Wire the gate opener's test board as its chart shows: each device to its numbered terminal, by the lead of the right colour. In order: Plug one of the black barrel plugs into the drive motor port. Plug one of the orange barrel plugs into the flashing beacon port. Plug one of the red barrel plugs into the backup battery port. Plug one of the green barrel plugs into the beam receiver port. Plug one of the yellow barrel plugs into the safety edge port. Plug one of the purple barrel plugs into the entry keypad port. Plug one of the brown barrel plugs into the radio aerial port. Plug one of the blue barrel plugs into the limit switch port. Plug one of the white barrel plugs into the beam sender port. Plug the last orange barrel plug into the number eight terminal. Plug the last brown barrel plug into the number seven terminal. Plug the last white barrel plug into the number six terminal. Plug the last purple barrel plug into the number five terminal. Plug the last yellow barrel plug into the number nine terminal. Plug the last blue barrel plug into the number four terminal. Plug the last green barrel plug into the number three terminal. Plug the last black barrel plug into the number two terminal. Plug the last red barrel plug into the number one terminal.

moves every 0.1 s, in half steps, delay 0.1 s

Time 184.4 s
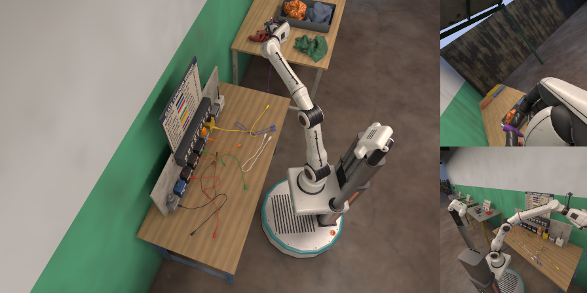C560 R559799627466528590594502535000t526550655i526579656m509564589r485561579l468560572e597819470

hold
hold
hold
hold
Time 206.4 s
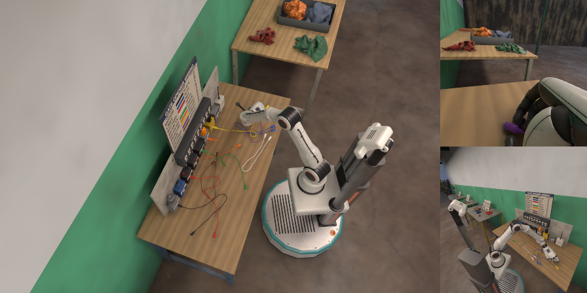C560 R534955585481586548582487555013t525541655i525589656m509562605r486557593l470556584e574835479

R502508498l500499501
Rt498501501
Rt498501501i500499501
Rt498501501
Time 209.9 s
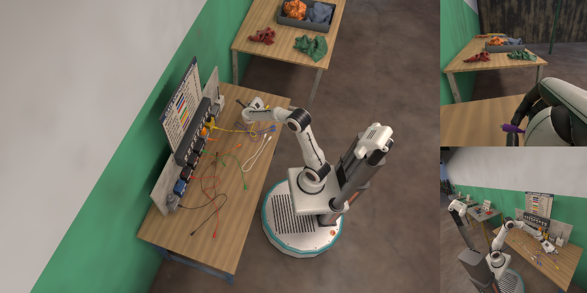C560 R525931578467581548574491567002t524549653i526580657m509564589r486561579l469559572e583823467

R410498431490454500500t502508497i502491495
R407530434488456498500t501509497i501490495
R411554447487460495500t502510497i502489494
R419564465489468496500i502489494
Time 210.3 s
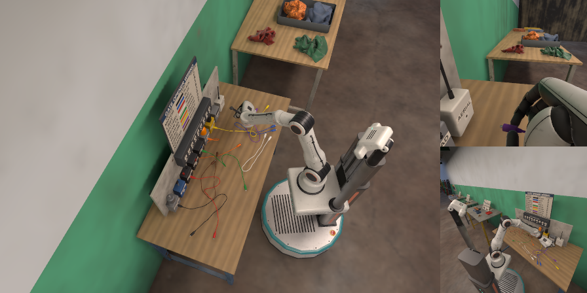C560 R504933562455585528548496587001t524549653i526579657m509564589r486561579l469559572e585820461

R432560482492478498500i502488494
R442548494496486501500t502510496
R461526502
R475514505
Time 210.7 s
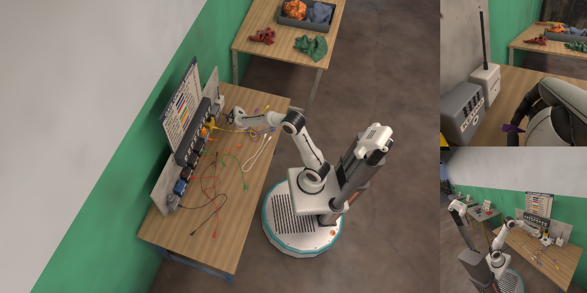C560 R490945559454587518535500594001t524550654i526579657m509564589r486561579l469559572e576826465

R489504504
Rt502507498i501491496
R502498500500498500500t502504499i501494497
hold
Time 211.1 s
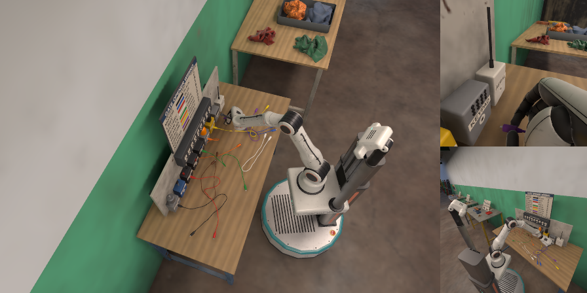C560 R487946559453587517535500594001t524550654i526580658m509564589r486561579l469559572e574828467

hold
hold
hold
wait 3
R489496502503510507500
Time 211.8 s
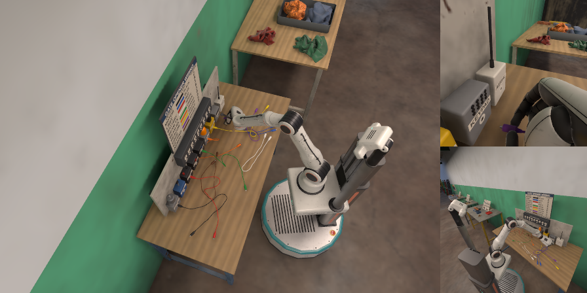C560 R487946560453587517534500594002t525549654i526580658m509564589r486561579l469559572e574828467

R476496507504518511500
R470496508503512507500t502506498
R472496509t502507498i501492496
R480498506t502508497i502491495
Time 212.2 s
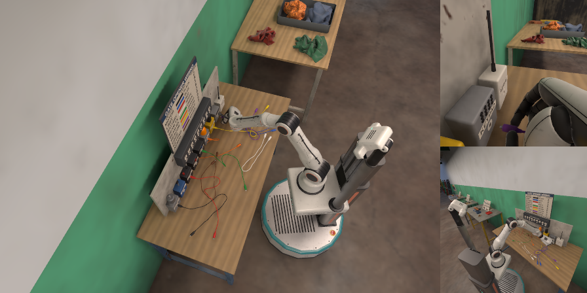C560 R482946562451584522542500591002t525549654i526580658m509564589r486561579l469559572e570830468

R485498503t502505498i501494496
R487496504t502505499
R491496502
R496498501i501494497
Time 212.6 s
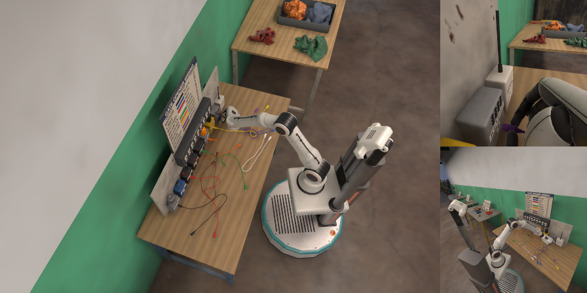C560 R478946563451584522542500591002t525549654i526580657m509564589r486561579l469559572e568833469

hold
Rt501506498i501493497
Rt501507497i501492496
Rt502510496i502490495m500500501l501500501
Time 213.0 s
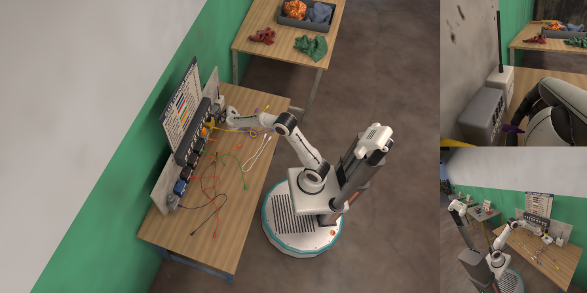C560 R478946563451584523542500591002t525549654i526580657m509564589r486561579l469559572e568833469

R496496499t502514494i503486492r500500501
R494496499t502516493i503484491
R490496500
R487498502r500500499
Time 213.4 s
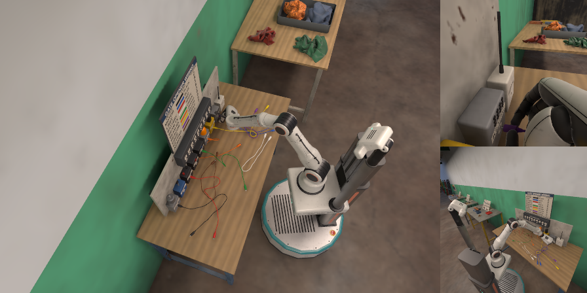C560 R478946563451584523542500591000t525550653i526580657m509564589r486561580l469559573e567833469

R487498502t502515494i504483491
hold
hold
hold
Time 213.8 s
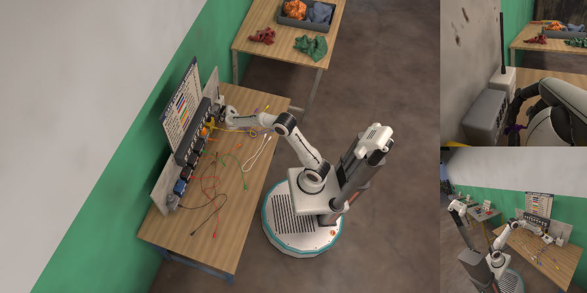C560 R476945564451584523542500591000t522552653i537576657m509564590r486561580l469559572e567834469

Rt503511496i495492496m500500499
Ri495493497
Ri497490495
Rt504512495i502487493
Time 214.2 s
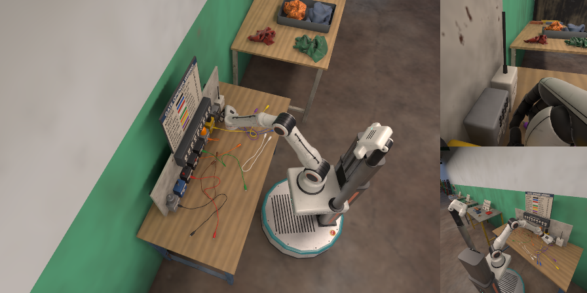C560 R476946564451584522542500591000t522558652i527572655m509564589r486561580l469559572e566834469

hold
Rt505513495
Rt505512494i502489493m500500499r499501499l500500499
R498496500t504508497i501494496m500501497r500501497l499501497
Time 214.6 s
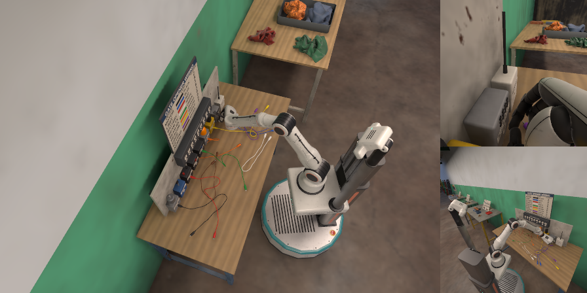C560 R476946564451584522542500591000t522558653i528571655m509564589r486561580l469559572e566834469

R496496501t503503499i501498498m500501496
Rt503498501i501503501m500501497r500501497l500501498
R500498500t503497501m500499503r500500502l501499502
Ri500502500m500498507r500498505l502498505
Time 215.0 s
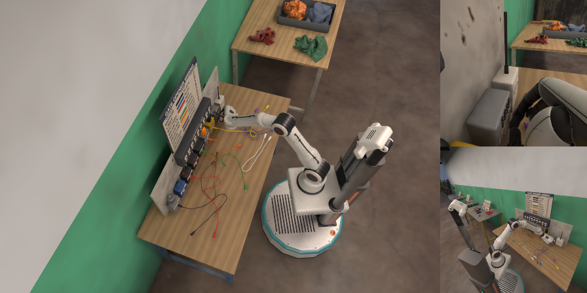C560 R475946564451584522542500591000t522556653i528573656m509565585r486562577l468561569e566835469

Rt501499500i500501500m500498507r500498506l501498506
Rt500497500i500504500m500499507r500498506l501498505
Rt500491501i498512501m500500508r500498506l500499504
Rt500487501i497517501m500500509r500499504l501497508
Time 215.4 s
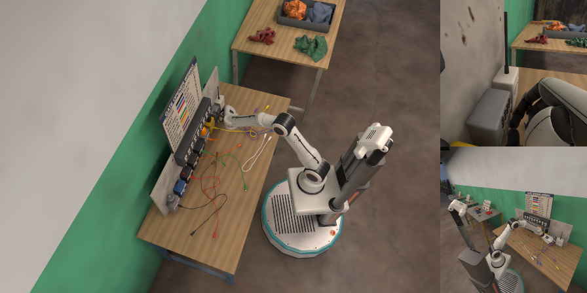C560 R475946564451584522542500591000t524553654i528577656m509563594r486559584l469558576e566835469

Rt500489501m499500509r500496506l501498507
R505496497m499499507r500497505
Rt500498500r500499504l501500502
Rr500501502l501500501
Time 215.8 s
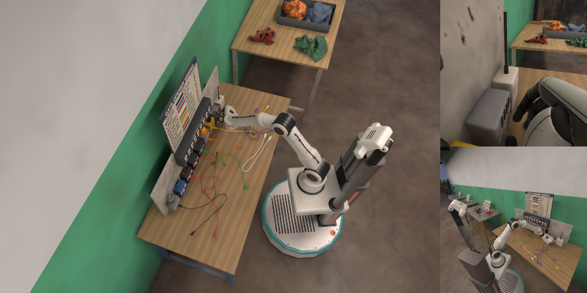C560 R475945564451584522542500591015t524541655i525592657m508562605r486555591l469555584e566835469

R504496499t500501500r500501502
R513488496r500501502
R522474492500502500500
R544456482498512502500
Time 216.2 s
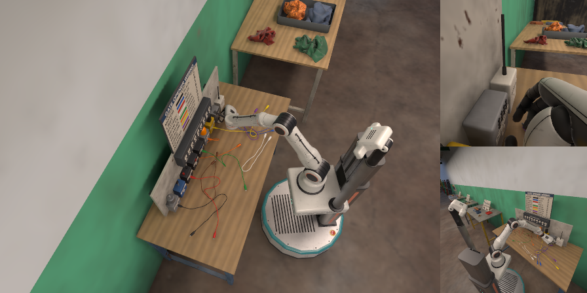C560 R477944564451584523542500591015t524541655i525593657m508562606r486557594l470555584e567833469

R565448472495524505500
R565464470490542508500
R552496476484556507500
R531526488483554503500
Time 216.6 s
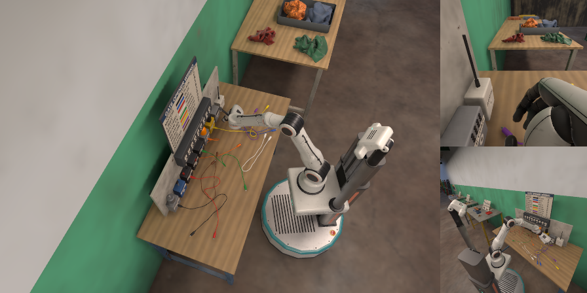C560 R489936559453583530563508578015t524541655i525593657m508562606r486557594l470555584e574826463

R509544504485540501500
R497544514490524500500
R495532515496510497500
R498514508498502498500
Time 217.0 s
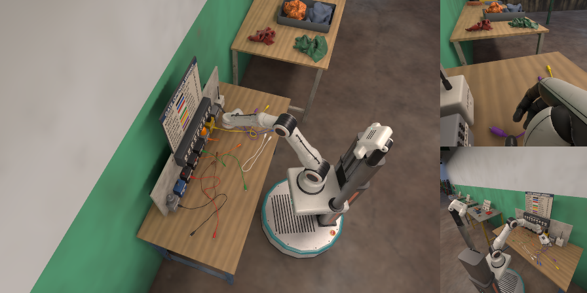C560 R491944560460585534580514558015t524541655i525593657m508562606r486557594l470555584e567832466

R500502502
hold
R502498498
hold
R494504509500504500500
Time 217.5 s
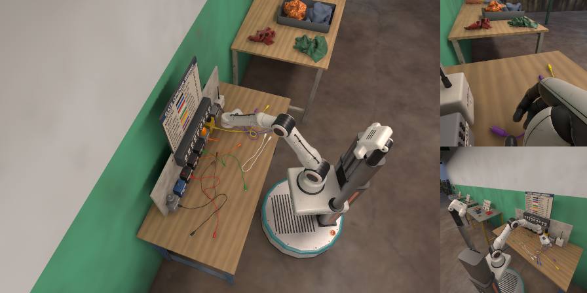C560 R491946561461586534580514558015t524541655i525593657m508562606r486557594l470555584e565834468

R485512524500508500500
R480522529500512500500
R480526527502512500500
R489528516
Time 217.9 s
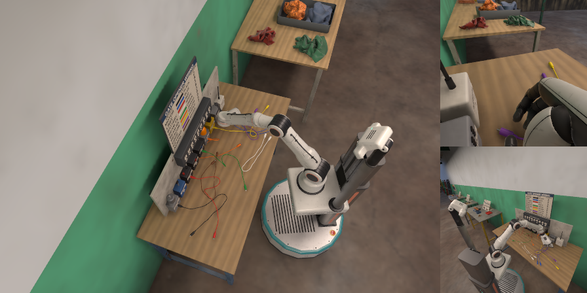C560 R488949566463586536584514552015t524541655i525593657m508562606r486557594l470555584e561840471

R499528506
R502524500
R502518498500500502500
R503508496i499500499
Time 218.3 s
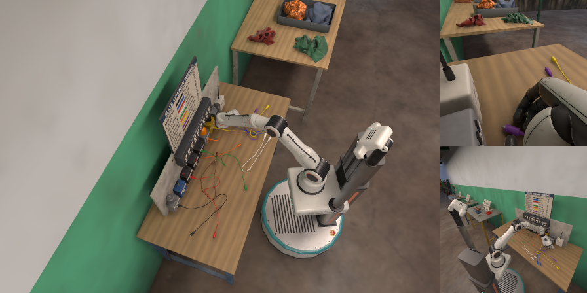C560 R487955568464585537585514551014t524541655i525592657m508562606r486557594l470555584e558845474

R503506496i499500500
Ri499499500
Ri499500501
Rt500502500i499499501
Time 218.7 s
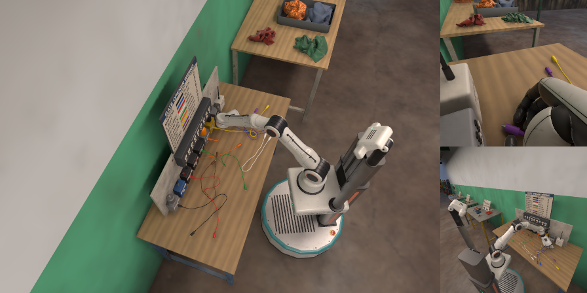C560 R487955568464585537585514551014t524542655i525591655m508562606r486557594l470555584e557846474

Rt500505500i500496501
hold
Ri500496501
Rt500502500i500496501
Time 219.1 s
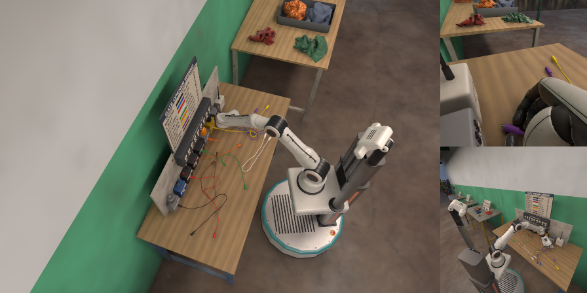C560 R487956568464585537585514551008t524546655i525588656m508562606r486557594l470555584e557846474

Rt500502500i500496501
Rt500503500i500496501
Rt500503500i500496501
Rt500504500i500496501
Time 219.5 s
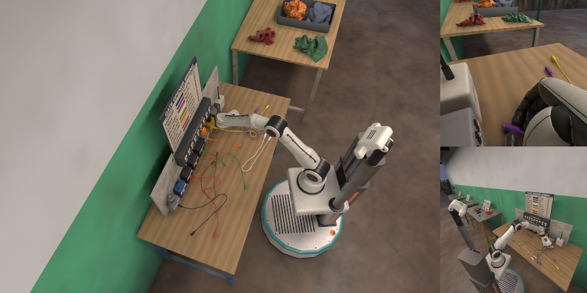C560 R487956568464585537585514551003t524548655i526583656m508562606r486557594l470555584e557846474

Rt500504500i500495500
Rt500499500i499500500
Rt501502498i501497498m500500499r500500499
Rt501506497i501493497m500500496r500500496l500501497
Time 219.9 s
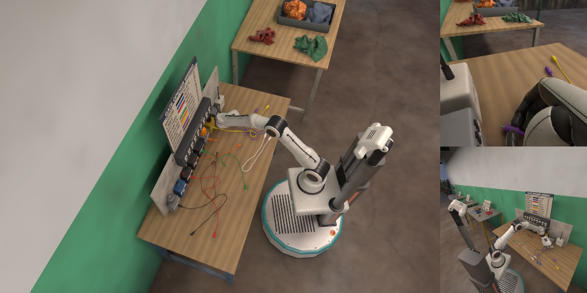C560 R487956568464585537585514551000t524550655i526581656m509561605r486557594l470555584e557846474

Rt501510496i501491496m500499495l501500496
Ri501492497m500500495r500500496l501501496
Rm500500495r500500496l501501496
Rm500500496r499500496
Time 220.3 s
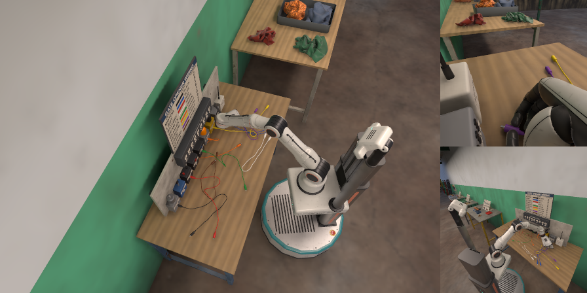C560 R487956568464585537585514551000t524551654i526579656m509561600r486557589l470556580e557846474

Rm500500496r499500496l500501497
Ri502492496m500500496r500501496l500501497
Rt501510496i502491496m500500496r500501496l500501497
R511490496t501511495i502490495m500500496r500501496l500501497
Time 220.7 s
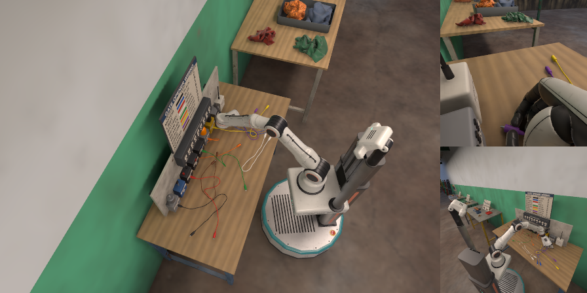C560 R487956568464585537585514551000t524551654i526579656m509561594r486557584l470558576e557846474

R520476494m500501497l500501497
R533454490t501508496i501492496m500501497r500502498
R542434482502498500500t501507497i501493497m500502498r499502498l500501498
R548424475506486499500t501506498i501494498m500502498
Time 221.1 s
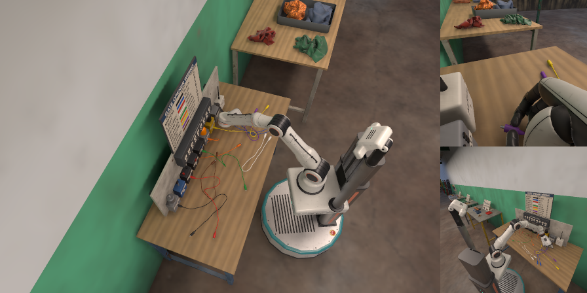C560 R492949566463585537585514551000t524551654i526579656m509562590r486559581l469559573e561841472

R544428472509470496500t501507497i501493497r499502499
R530450473510456492500t501508496i501492496
R513474474510444490500t501509495i501491495
R494506478508442489500t501511495
